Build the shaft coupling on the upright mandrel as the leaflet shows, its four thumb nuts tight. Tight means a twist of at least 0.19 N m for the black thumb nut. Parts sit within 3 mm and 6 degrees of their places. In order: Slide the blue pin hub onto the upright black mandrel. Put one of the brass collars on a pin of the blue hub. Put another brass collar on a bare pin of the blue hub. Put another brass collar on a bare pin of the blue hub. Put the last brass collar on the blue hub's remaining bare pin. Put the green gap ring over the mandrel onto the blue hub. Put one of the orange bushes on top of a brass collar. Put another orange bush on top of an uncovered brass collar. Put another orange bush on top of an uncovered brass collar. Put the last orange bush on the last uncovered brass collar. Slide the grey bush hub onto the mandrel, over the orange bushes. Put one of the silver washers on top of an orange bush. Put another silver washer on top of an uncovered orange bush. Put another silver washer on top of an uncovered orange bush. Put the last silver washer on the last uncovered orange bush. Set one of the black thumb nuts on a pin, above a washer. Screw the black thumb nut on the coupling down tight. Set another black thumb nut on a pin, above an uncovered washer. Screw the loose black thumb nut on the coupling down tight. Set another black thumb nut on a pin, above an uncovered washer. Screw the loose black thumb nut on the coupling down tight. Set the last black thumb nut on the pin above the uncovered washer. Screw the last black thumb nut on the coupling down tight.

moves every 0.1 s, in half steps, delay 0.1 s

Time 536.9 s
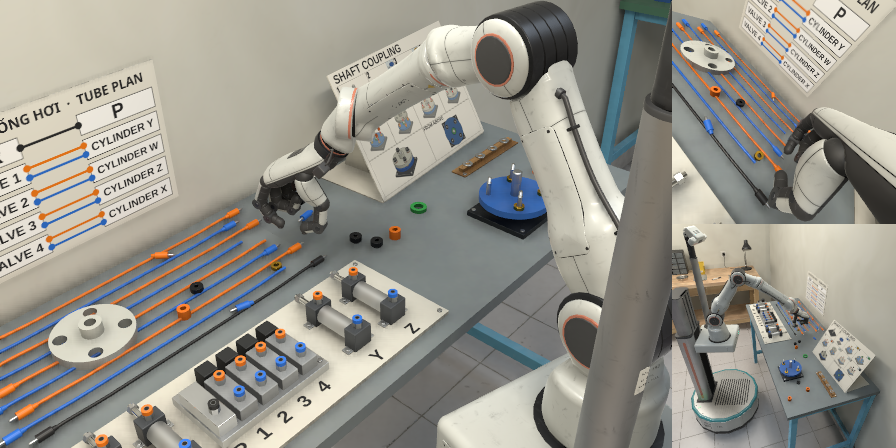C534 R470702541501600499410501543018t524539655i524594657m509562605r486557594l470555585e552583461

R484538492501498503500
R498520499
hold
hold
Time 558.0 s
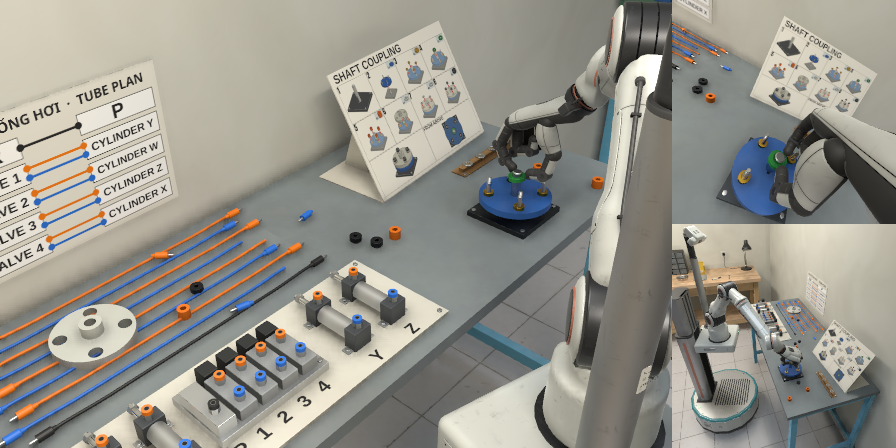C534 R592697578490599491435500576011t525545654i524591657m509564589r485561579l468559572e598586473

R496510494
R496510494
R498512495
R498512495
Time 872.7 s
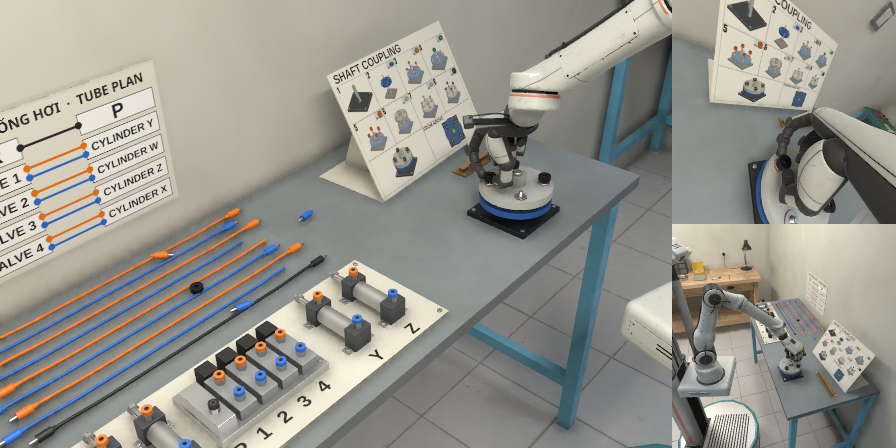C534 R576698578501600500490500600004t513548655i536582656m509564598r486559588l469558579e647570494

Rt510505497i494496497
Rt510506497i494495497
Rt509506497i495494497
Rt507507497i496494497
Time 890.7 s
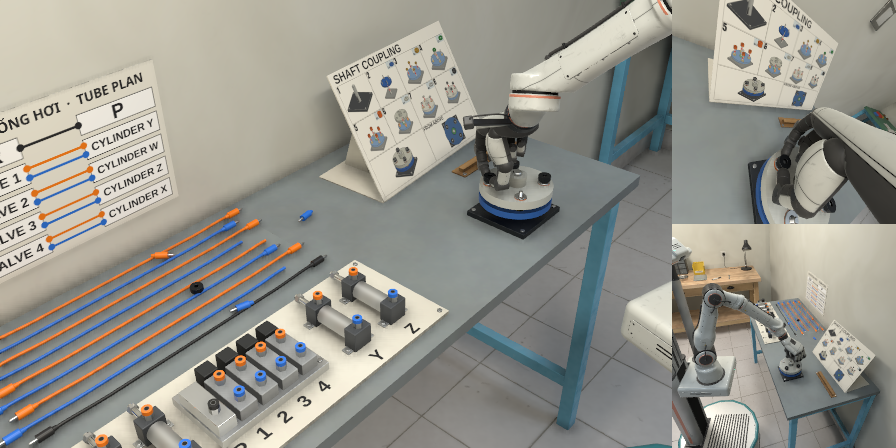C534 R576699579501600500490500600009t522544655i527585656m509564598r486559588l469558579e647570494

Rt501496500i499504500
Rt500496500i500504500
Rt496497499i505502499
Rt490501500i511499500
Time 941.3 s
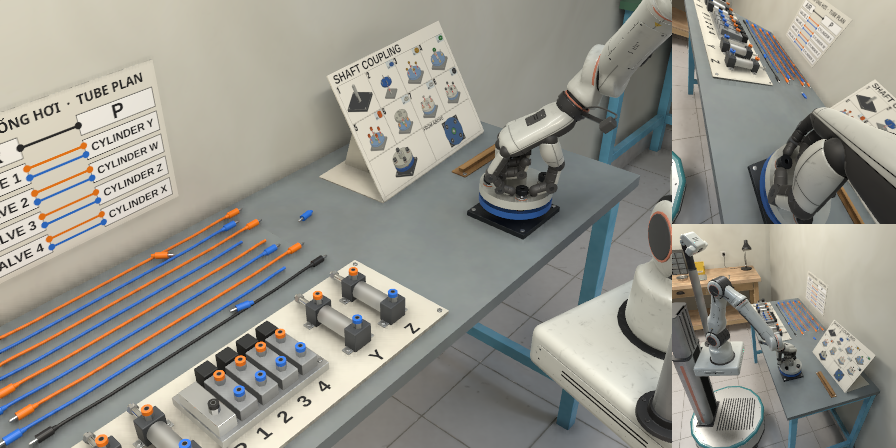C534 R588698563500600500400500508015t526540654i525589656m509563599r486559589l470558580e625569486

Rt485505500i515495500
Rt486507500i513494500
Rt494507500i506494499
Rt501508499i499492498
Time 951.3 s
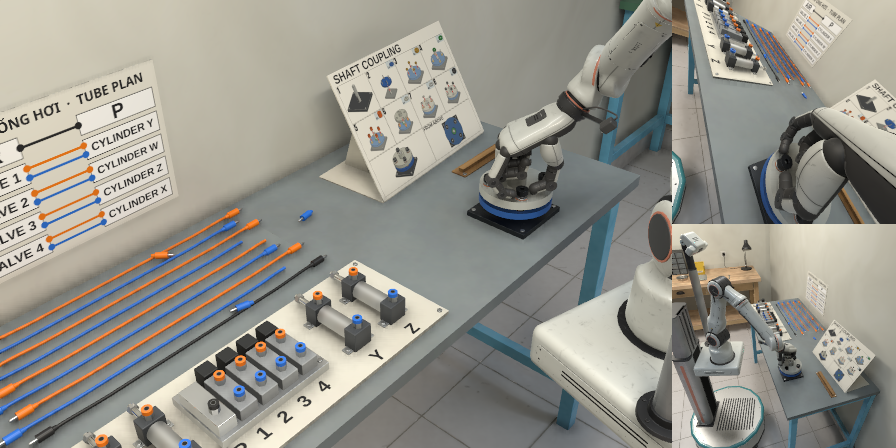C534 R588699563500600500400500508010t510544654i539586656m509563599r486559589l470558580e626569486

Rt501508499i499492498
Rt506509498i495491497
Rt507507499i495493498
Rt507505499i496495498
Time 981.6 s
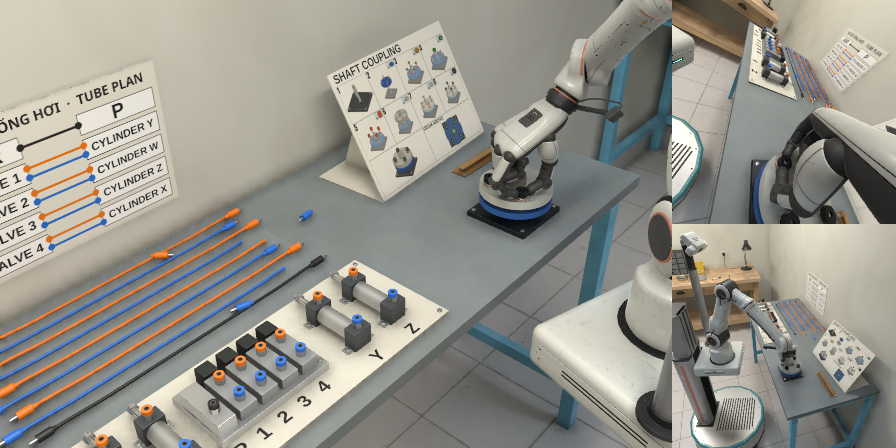C534 R588699563500600500404500472007t524544654i525584656m509561595r486558585l470557576e624572496

R503498499500518500500m500501496r500501496l500501497
R503498499500528500500
R502498501500530500500
R502498501502530501500m500502498r499502499l500501499
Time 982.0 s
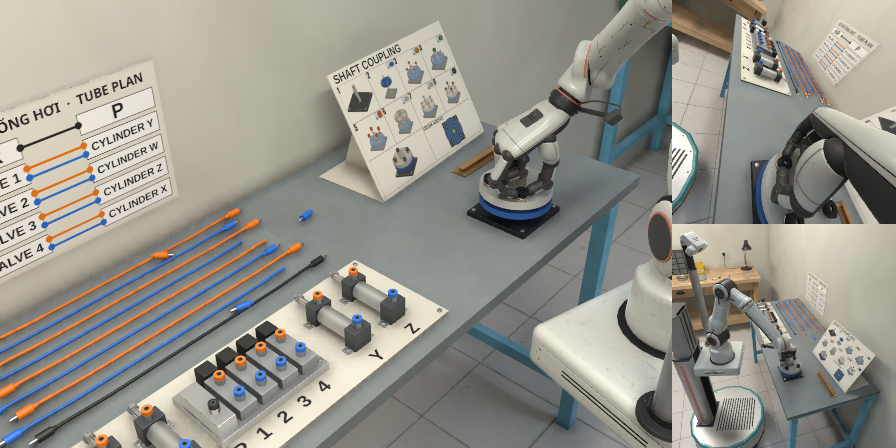C534 R588699563500600499401500487007t522544654i525584656m509562591r486559581l469558573e625570492

R502498501502530501500
R502498501502524501500
R502498501500512500500t507519492i504481491r500502499
hold
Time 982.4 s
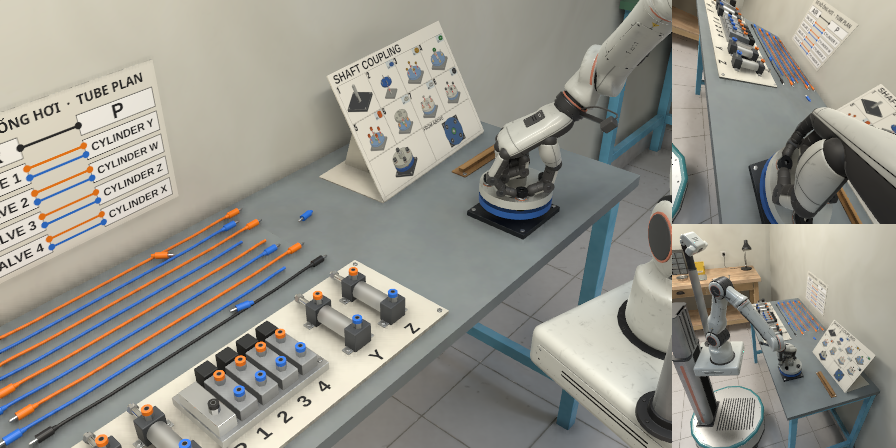C534 R588699563500600500400500504008t520545654i525584656m509564589r486560580l469559572e625569487

hold
R503498499
R503498499502504501500
R503498499502512501500
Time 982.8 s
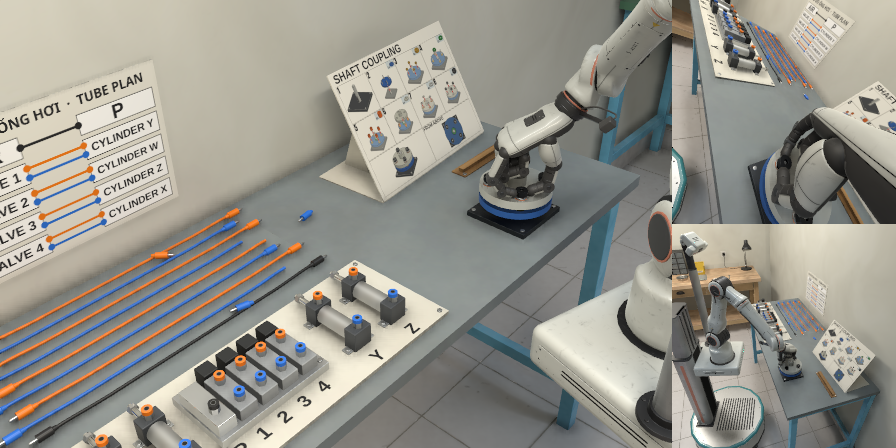C534 R588699563500600500400500506008t522545654i528584657m509564589r486561579l469559572e625569487

R503498499500518500500
R503498499500518500500
R503498499500514500500t508520491
hold
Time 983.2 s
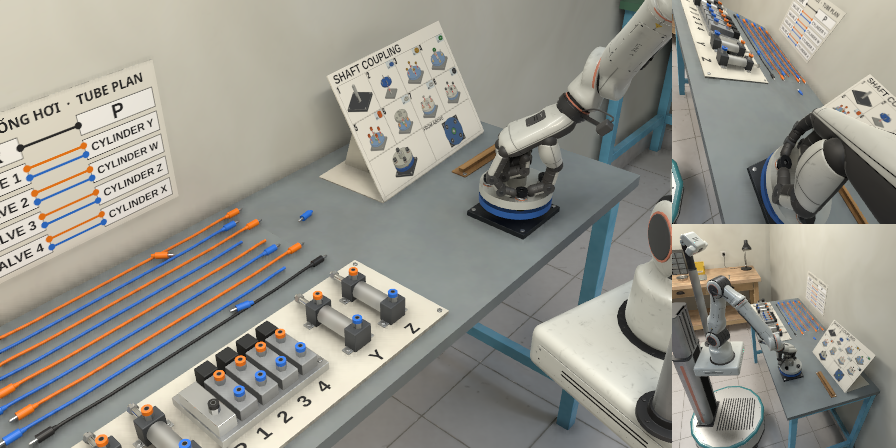C534 R588699563500600500401500517008t521545654i529584657m509564589r486561579l469559572e626568484

hold
Rt506515494i500485492
Rt502505498i499495498
Rt500499500i501500500
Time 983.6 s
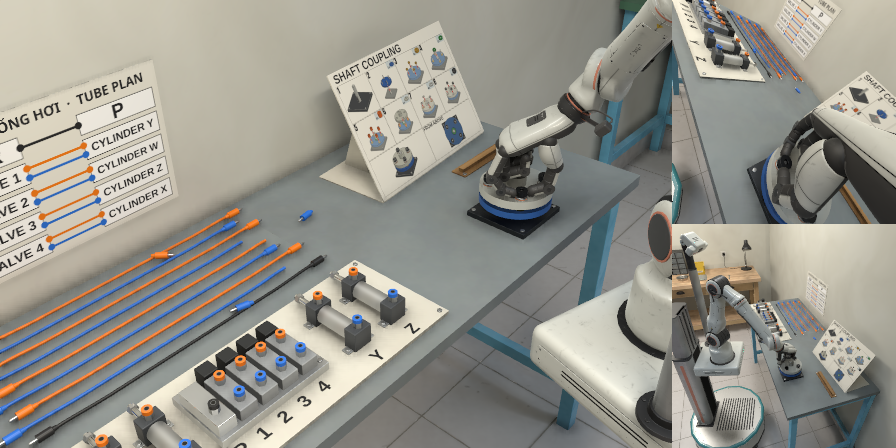C534 R588699563500600500402500518008t521544654i528584657m509564589r486561579l469559572e626568483

Rt500499500i501501500
Rt501498500i501501500
R502500501500502500500t501498500i500502500
Rt501494501i499507499m500499502r500499502l500499502
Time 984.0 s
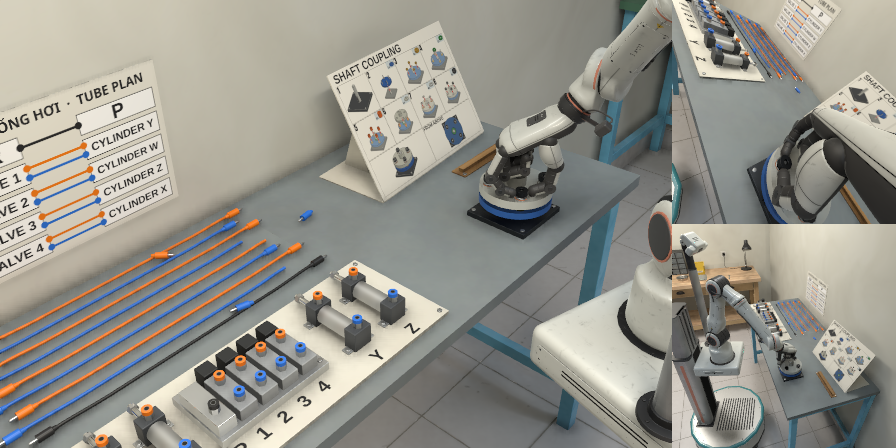C534 R588699563500600500402500519012t520542654i529586657m509564589r486561579l469559572e626568483

Rt502494500i499510499m500499508r500500505
Rt502497500i496508499m500497511r500499506l501497507
R501498498t502501500i496502500m500498511r500495507l501499504
Rm500500508r500497508l501498508
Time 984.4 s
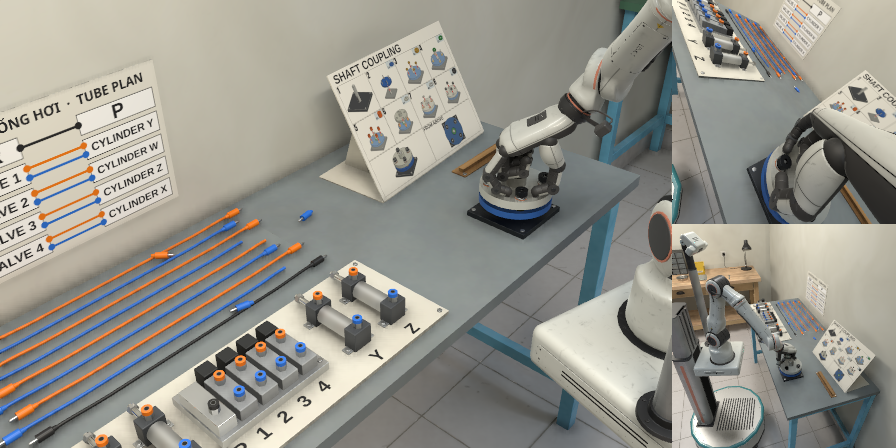C534 R588699563500600500402500519021t523537655i526596656m509561598r486560585l469557577e626568483

Rm500501505
Rt501501500r500501504l501499505
Rr500500503
Rm500500501l501500502
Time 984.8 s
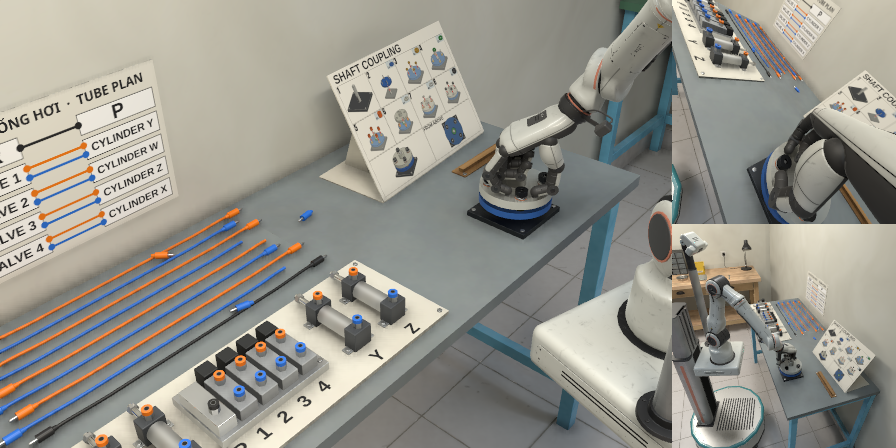C534 R588699563500600500402500519018t524539655i524595657m509562605r486558593l470555584e626568483

R501500498500498500500
R500500500501488498500
R500498500501480498500
R500498500500476500500
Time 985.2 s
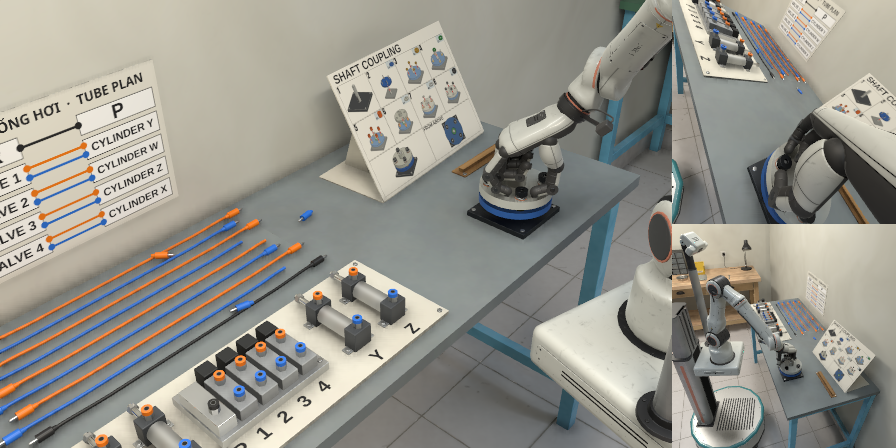C534 R588699563501600500401500511018t524539655i524595657m509562605r486557594l470555585e625569485

R501500498500474500500
R499500497500474500500
R498498499500476500500
R500500500498486499500
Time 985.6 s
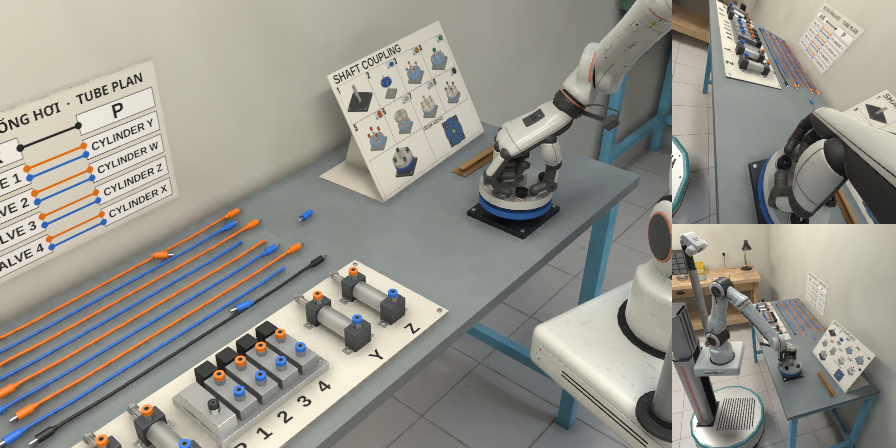C534 R588699563500600501400500492018t524539655i524595657m509562605r486557594l470555585e625570490

R500500500
hold
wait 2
R501498498
R500498496501500503500
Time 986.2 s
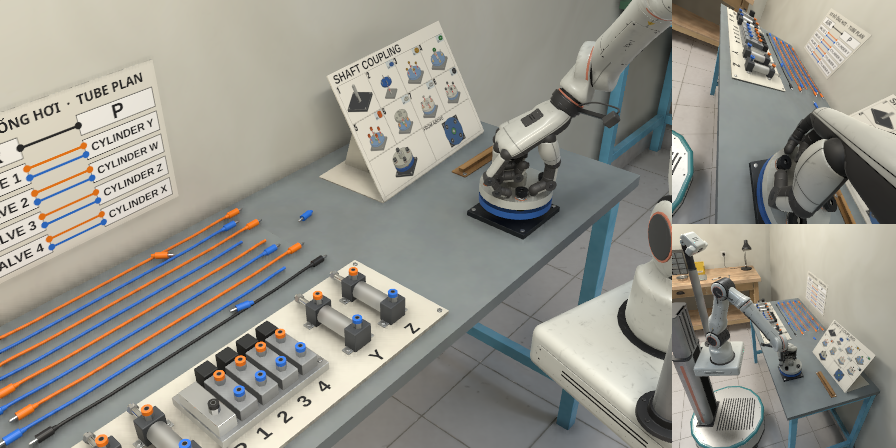C534 R588699563501600500400501490018t524539655i524595657m509562605r486557594l470555585e625570491

hold
R501500498
hold
hold
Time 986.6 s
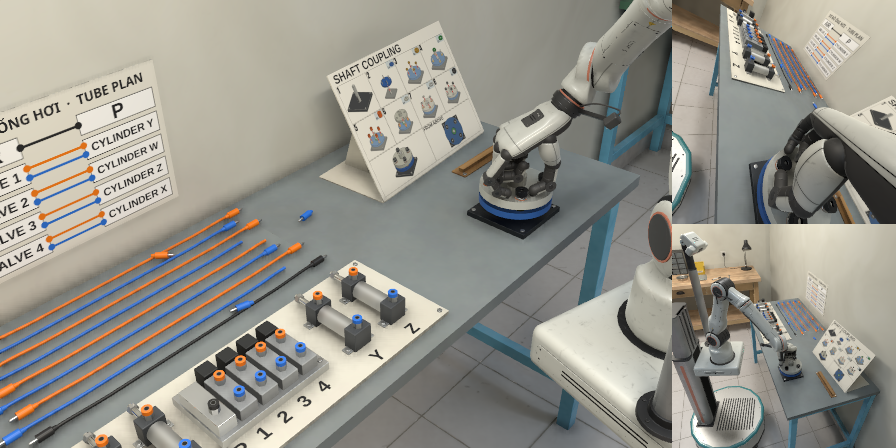C534 R588699563500600500400500490018t524539655i524595657m509562605r486557594l470555585e625570491

hold
Rt500504500i500495500
hold
Ri500495500
Rt500498500i501495500
Ri501495500
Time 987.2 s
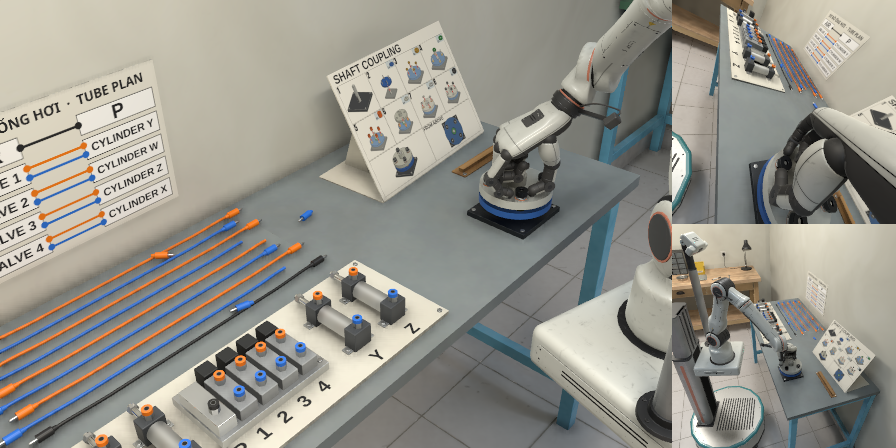C534 R588699563500600500400500490013t524542655i524591657m509562605r486557594l470555585e625570491

Ri501495500
Ri500495500
Ri500495500
Rt501505499i500497499r500500499l500500499
Rt501511496i501492495m500500497r500500496l500500497
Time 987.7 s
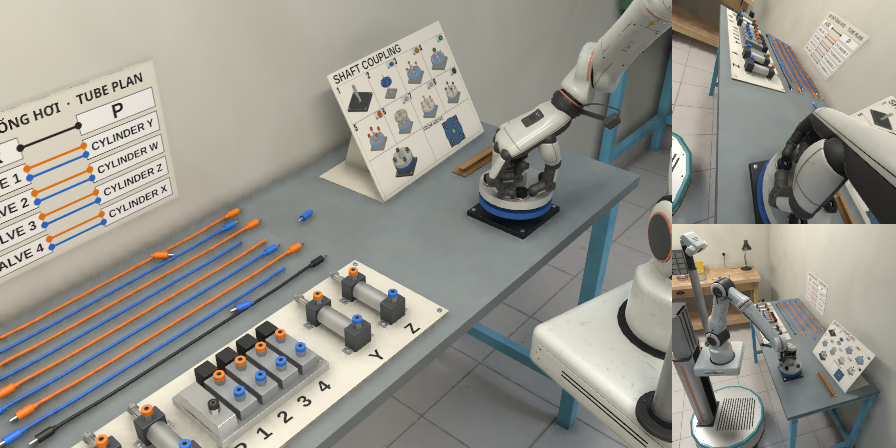C534 R587699563500600500400500490012t524540655i525584658m509562605r486557594l470555585e625570491

Rt502517493i503486491m500499495l501500496
Rt502520491i504482489r500500496l501501496
Rt502519492m500500495r500500496l501501496
Rt502520492i503481490m500500495r500500496l501501496
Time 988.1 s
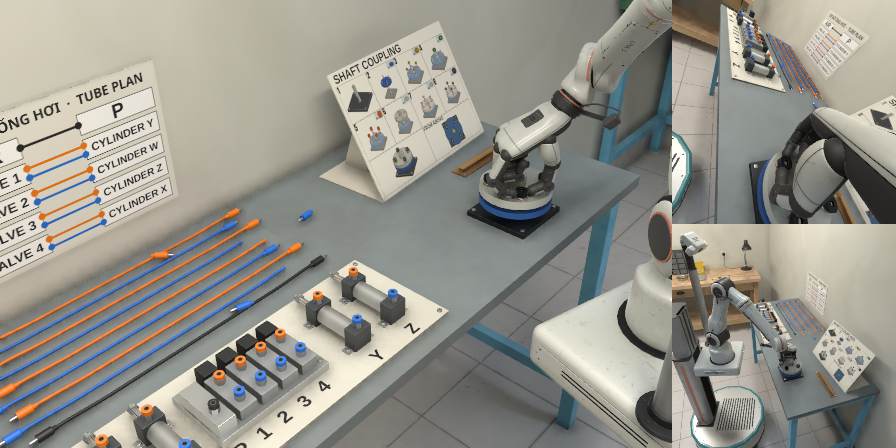C534 R588699563500600500400500490007t524544654i526583656m509561601r486557589l470556580e625570491

Rr500501496
Rm500500496r499501496l500501497
Rm500500496r499501496l500501497
R503498499500506500500
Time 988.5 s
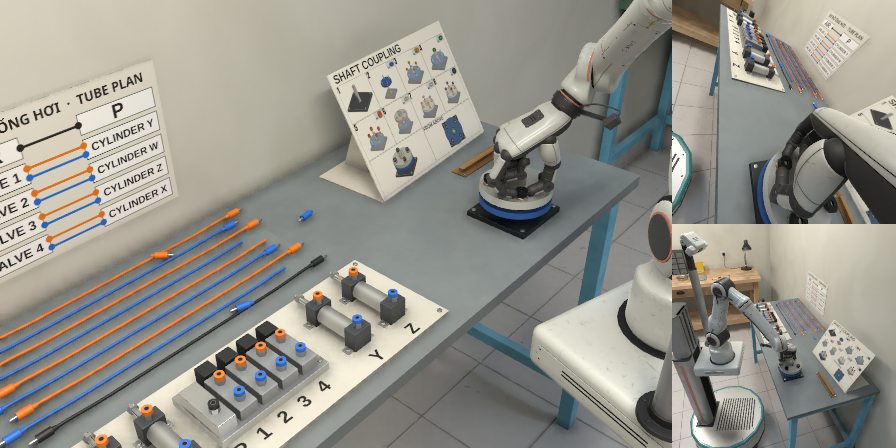C534 R588699563500600500400500490007t524544654i525583656m509561595r486558584l470557576e625570491

R503498499500516500500m500501496r500501497l500501497
R502498501500522500500
R502498501500524500500
R502498501500520500500m500502498r499502498l500501499
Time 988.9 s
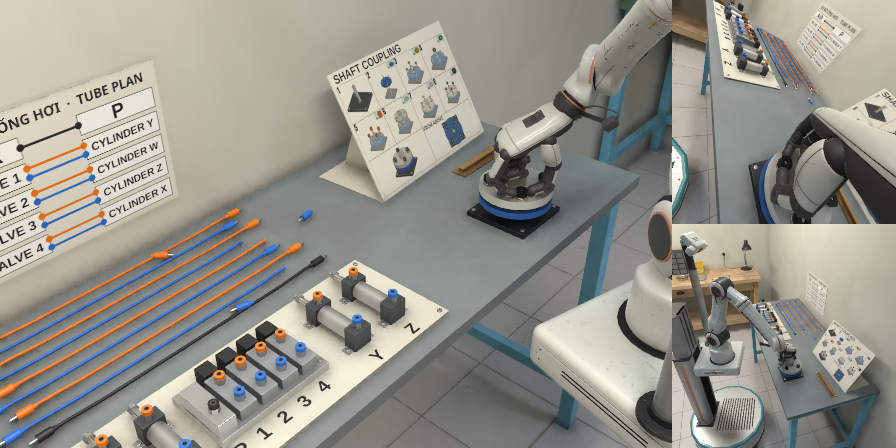C534 R588699563500600500400500502008t522544654i525583656m509562590r486559581l469559573e625569487

hold
hold
hold
R502498501500512500500t506520492i503482491r500501499
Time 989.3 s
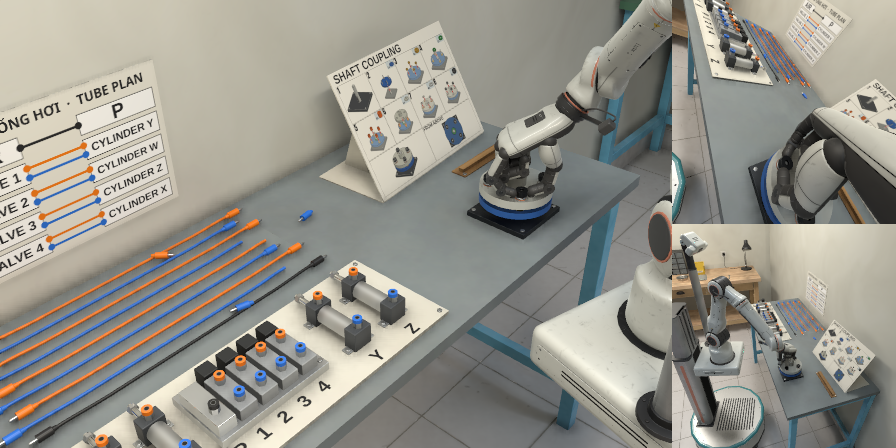C534 R588699563500600500400500508009t521544654i525583656m509564589r485560580l469560572e625569486

R504498501500522500500
R504498501500516500500
hold
hold
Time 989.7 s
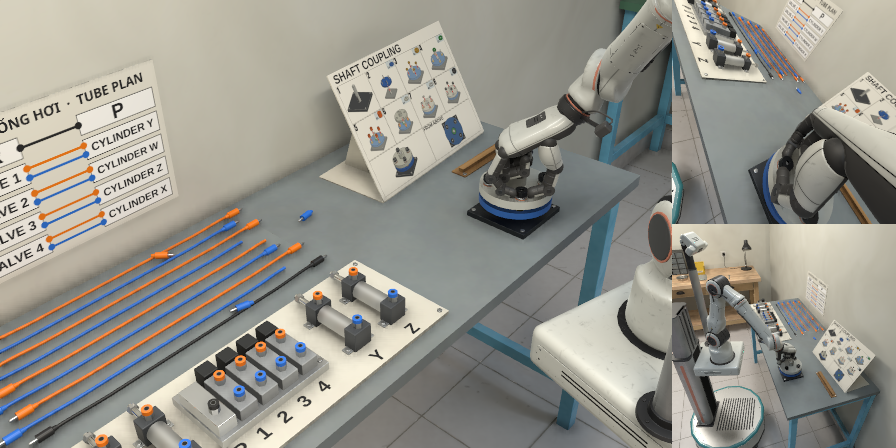C534 R588699562500600499402500518008t524545654i525584656m509564589r486561579l469560572e626568484

R502500501500500500500
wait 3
R500500500
hold
hold
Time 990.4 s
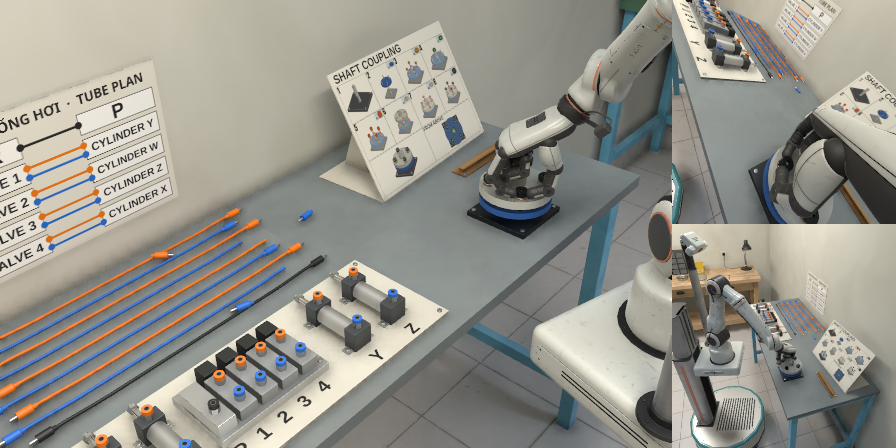C534 R588699562500600500402500519008t525545654i525584657m509564589r486561579l468560572e626568483

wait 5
Rr500500499
Rt501511496i502489496r501500500l499500500
Rt500501500i500499500
Rt500499500i500501500
Rt500499500
R501500498t500498499i500501499r499500500l501500500
Rt500498500i500502500
Rt500493502i499510500m500499505r499498503l502498503
Rt499494501i498511500m500499508r500497509l501499505
Rt499498500i499507500m500499508r500499507l501498504
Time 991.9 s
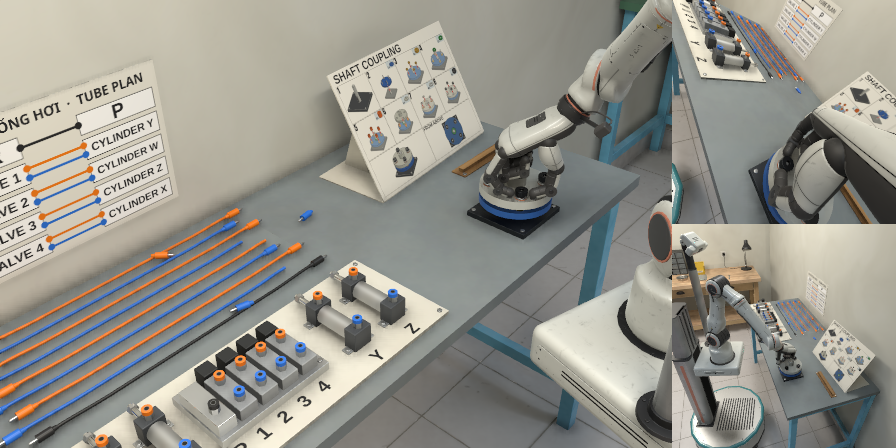C534 R588699562500600500402500519020t524537656i524594656m509563593r486559583l469558575e625568483

Rt500502499i500501500m500500509r500499504l501498507
Rm500499508r500500503l501499505
Rm500499507l500500504
Rr500500503l500500502
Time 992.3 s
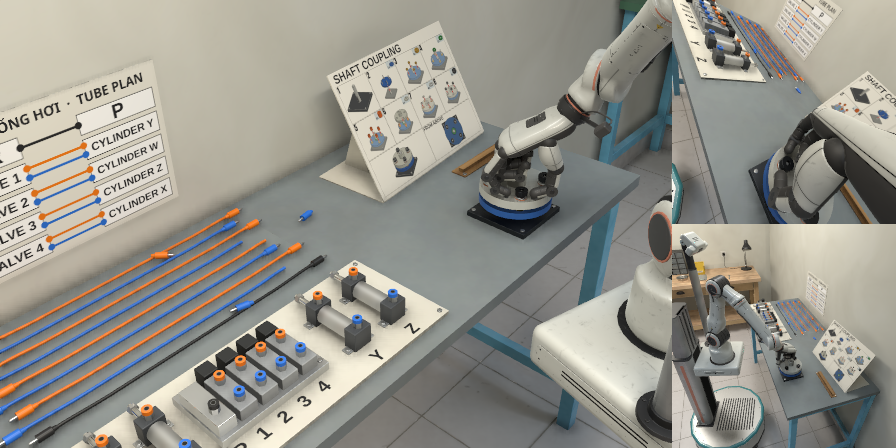C534 R588699562500600499402500519019t524539655i524595656m509562603r486558588l469556581e626568483

Rr500500503l500500502
Rr500500503
R502498501502494501500r500500503l501500502
R502496505503484499500r500499502l501499501
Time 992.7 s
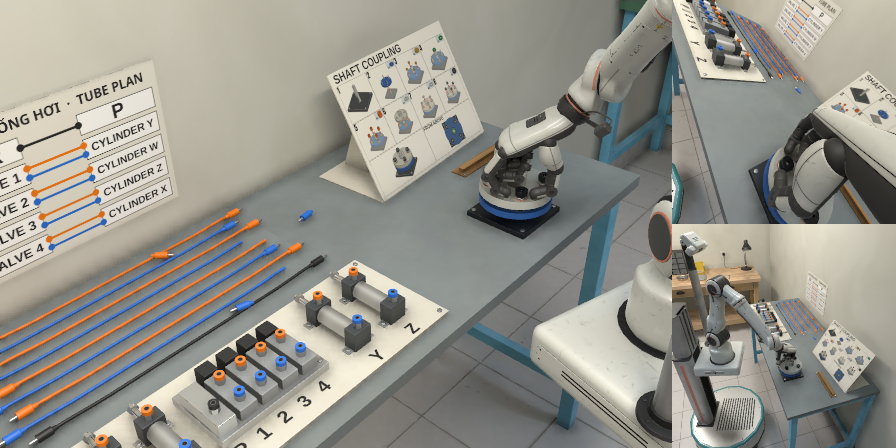C534 R588699562500600500402500518018t524539655i524595656m509562605r486558592l469557583e626568483

R502496505503482499500l501499501
R501498503500488500500
hold
hold
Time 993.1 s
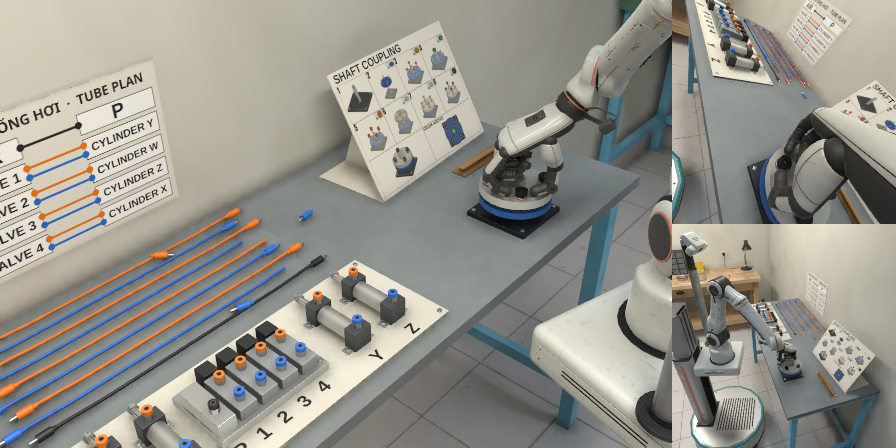C534 R588699563500600501400500508018t524539655i524595656m509562605r486557593l470556584e625569486

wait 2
Rt500504500i500495500
hold
Rt500504500i500495500
Ri501495500
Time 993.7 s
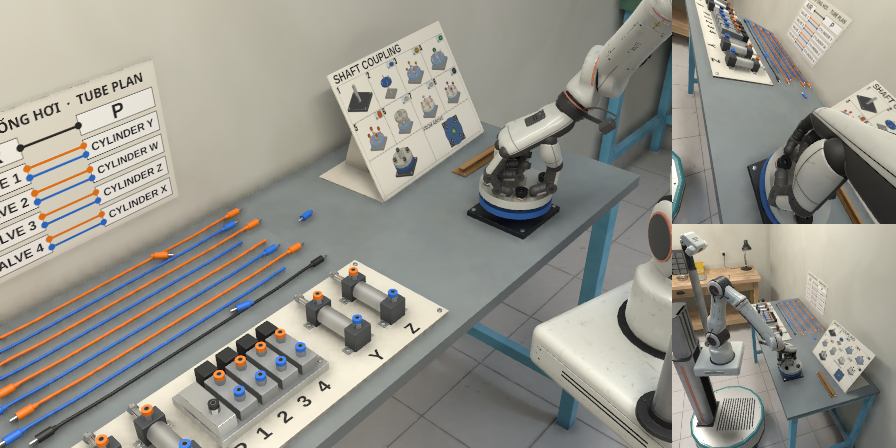C534 R588699563500600501400500508014t524542655i524591657m509562605r486557593l470556584e625569486

Rt500497500i501495500
Ri501495500
Rt500501499i500498499
Rt501511496i501491495m500500497r500501497l500500497
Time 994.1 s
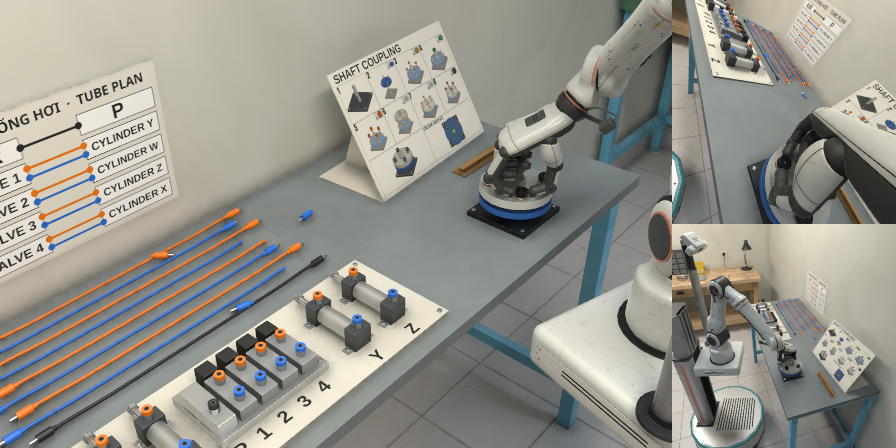C534 R588699563500600500400500508013t524540655i525587657m509562605r486557593l470556584e625569486

Rt502518493i503485491m500499495r500500496l501500496
Ri503485492r500500496
Rt502517494i503484493m500500495r500500496l501501496
Rm500500495r500500496
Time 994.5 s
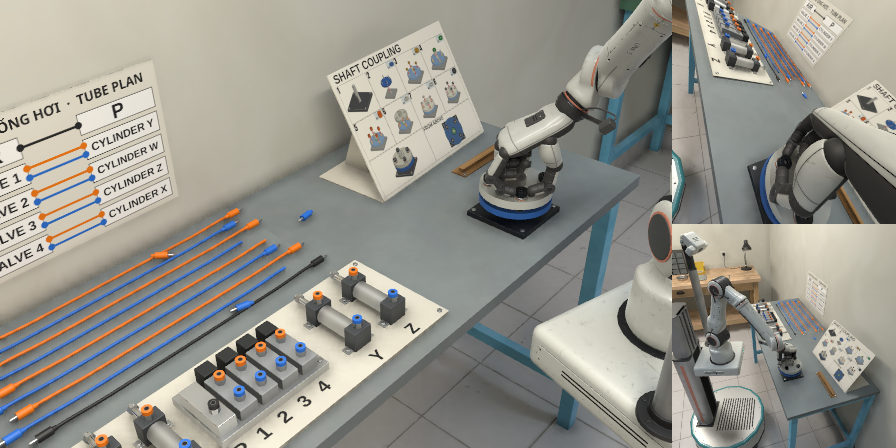C534 R588699563500600500400500508007t525545653i526585655m509561600r486557589l470556581e625569486

Ri503484492r500501496l501501497
Rt502517493i503483492m500500496r500501496l500501497
Rt502518492i503483491m500500496r500501496l500501497
R501498498500506500500m500500496r499501496l500501497
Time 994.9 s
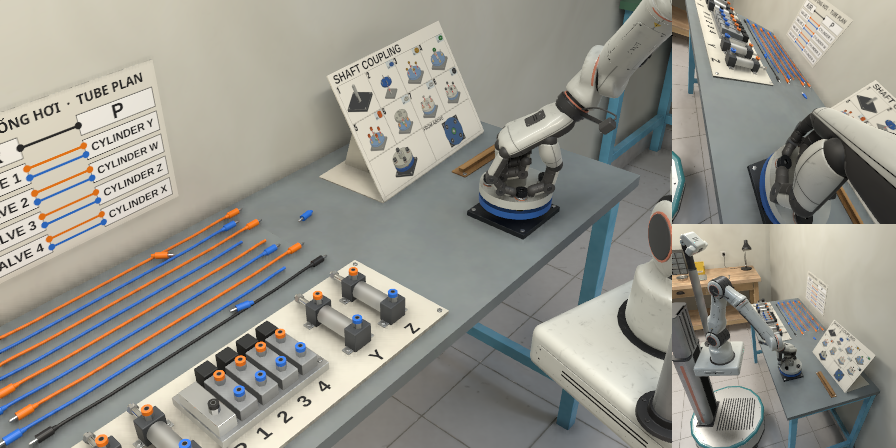C534 R588699563500600501400500508007t524545654i526585656m509561595r486558584l470557576e625569486

R501498498500516500500i503482491m500501496r499501497l500501497
R500498500500522500500t503518492r499501497
R502498501500524500500
R502498501502520501500m500502499r500502499l500501499
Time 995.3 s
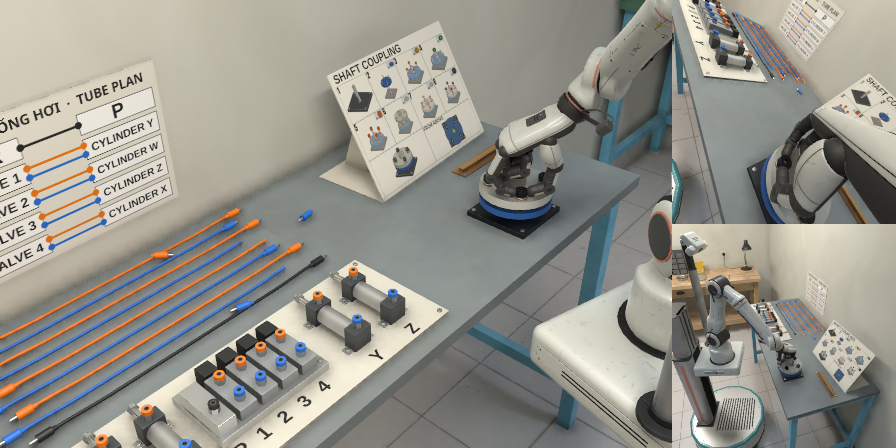C534 R588699563500600500402500520007t524545654i528585656m509562590r486559580l469558573e626568482

R502498501503510499500
hold
hold
R502498501500512500500
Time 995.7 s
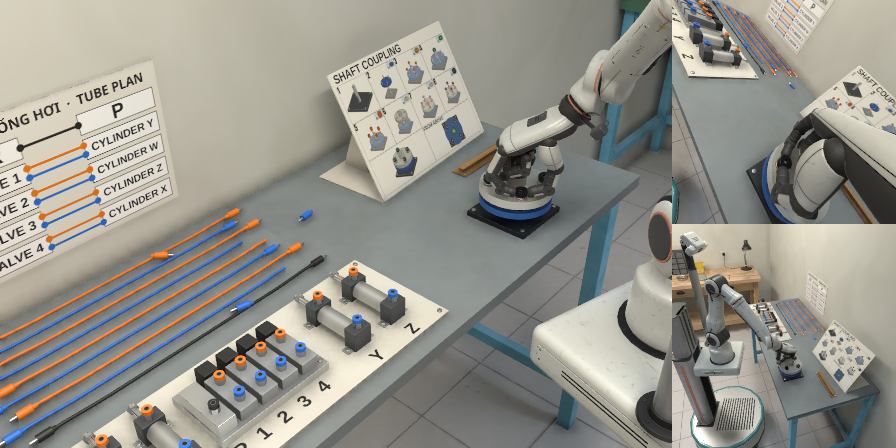C534 R588699563500600501404500527008t523545654i528585656m509564589r486560580l469559572e626568481

R502498501500524500500
R502498501500528500500
R503498503500526500500
R503498503500516500500t505518492r499501499
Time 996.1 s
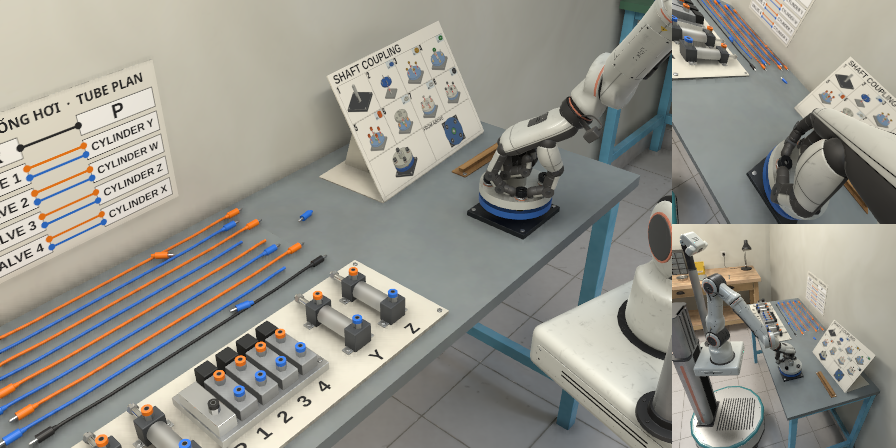C534 R588699563500600500409500542008t523545654i528584656m509564589r486560580l469559572e626567476

hold
hold
R504498501500510500500
R504498501500520500500
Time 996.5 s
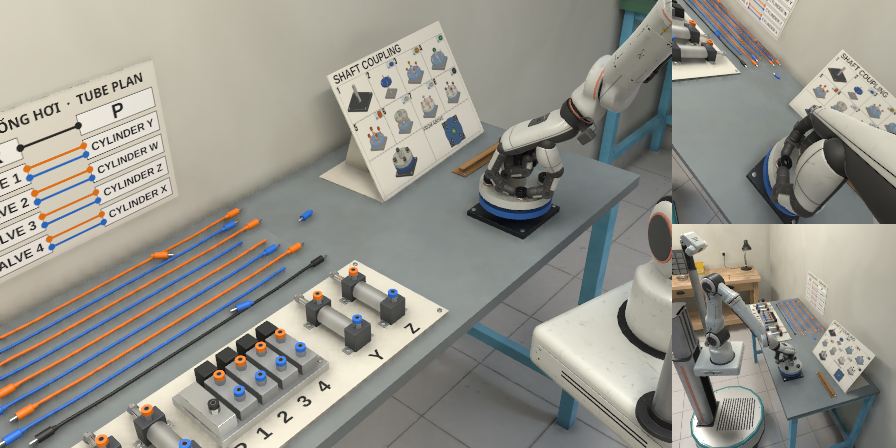C534 R588699563500600500412500547008t523545654i528585656m509564589r485561579l469560572e626567474

R504498501500524500500
R502498501500522500500
R502498501502514501500t507518492
hold
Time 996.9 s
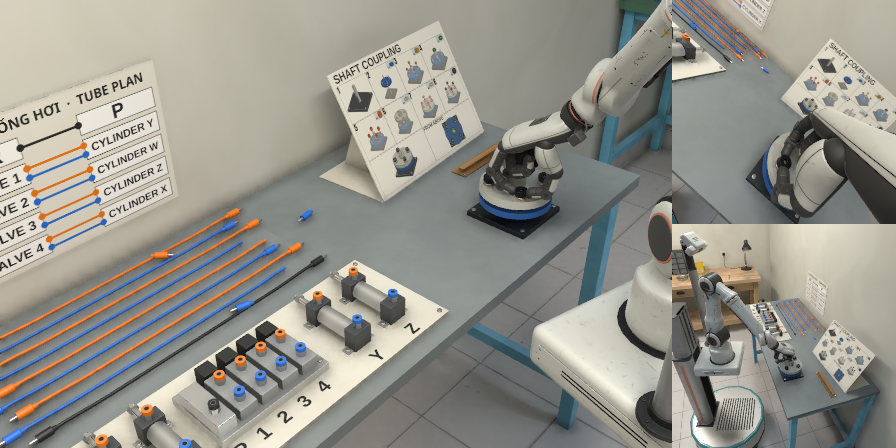C534 R588699563500600500420500559008t522545654i528584656m509564589r485561579l469560572e626566471

R503498499501502498500
hold
hold
Rt506514494i501487493
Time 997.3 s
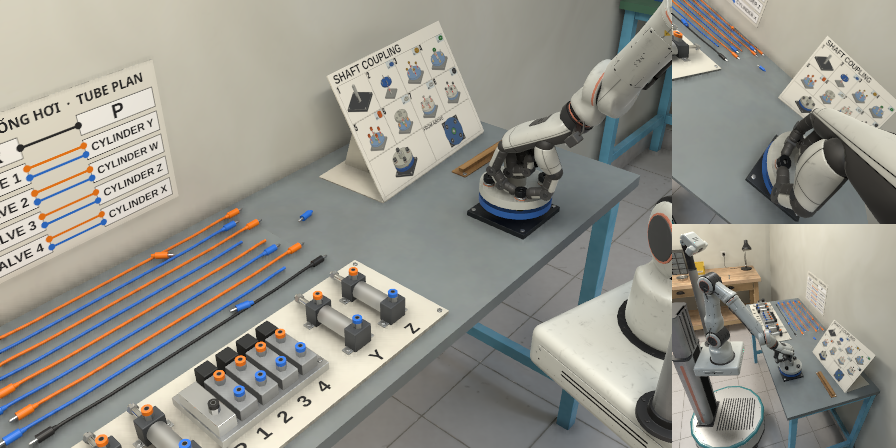C534 R588699563500600501421500561008t523545654i528585656m509564589r485561579l469560572e626566470

Rt502505498i500495498
Rt500499500i500501500
Rt500499500
Rt500498500i500501500
Rt500498500i500501500
Rt500494501i499506499m500499502r500499502l500499502
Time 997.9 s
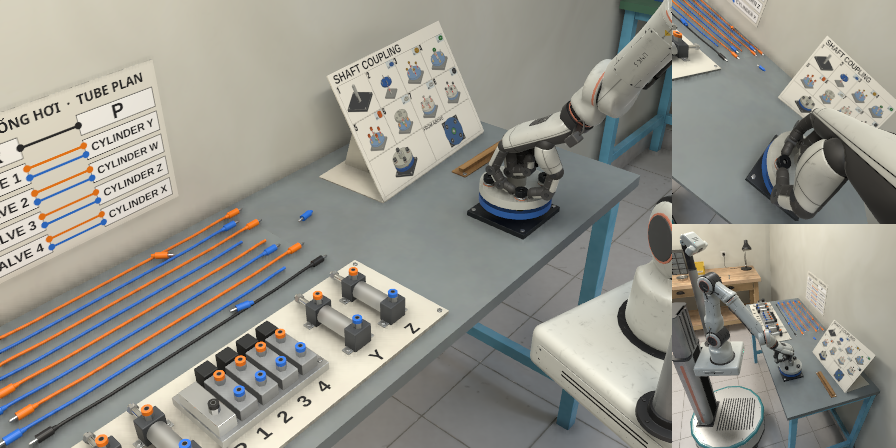C534 R589699563500600501421500561012t522543654i528588657m509564589r485561579l469560572e626566470

R500500500t501494500i498508499m500499508l500500504
Rt502497500i497507499m500497511r500497508l500498505
Rt501500500i497502501m500498510r500498506l502497508
Rt501501500m499500508
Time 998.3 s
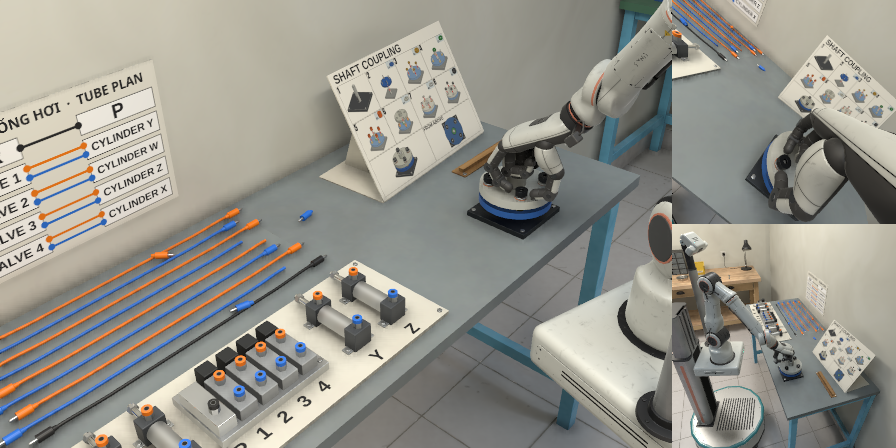C534 R588699563500600501421500562019t524538654i525595656m509561600r485558586l469557578e626566470

Ri499499500r500500503l501500504
Rr500500503l500500503
Rm500500502
Rr500500503
